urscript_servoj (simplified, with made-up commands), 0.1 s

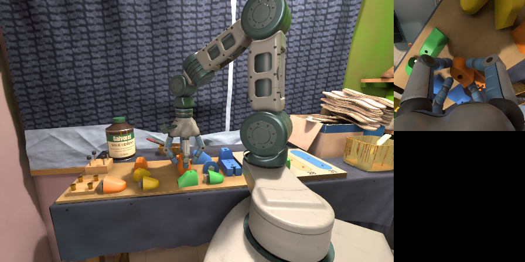R joints 62 -60 -2 131 0 51 47, 411 -155 56, 0 0 -100, 66 -75 0, 51, tips 0 -34 158, 33 0 157, 0 36 158, -34 0 157. Torso joints 446. Base. Camera 55 339 324, 51 -82 -25, -85 -53 1
servoj([1.0746, -1.0438, -0.0327, 2.2865, 0.0013, 0.8871, 0.8154])
rq_move(174)
set_thumb([0.000, -0.034, 0.158])
set_index([0.033, 0.000, 0.157])
set_middle([0.000, 0.036, 0.158])
set_ring([-0.034, 0.000, 0.157])
set_torso([0.446])
set_base([0.000, 0.000, 0.0000])

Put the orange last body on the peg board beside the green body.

rq_move(171)
set_thumb([0.000, -0.035, 0.157])
set_index([0.029, 0.000, 0.157])
set_middle([0.000, 0.037, 0.158])
set_ring([-0.030, 0.000, 0.157])
set_base([0.000, 0.000, -0.0002])
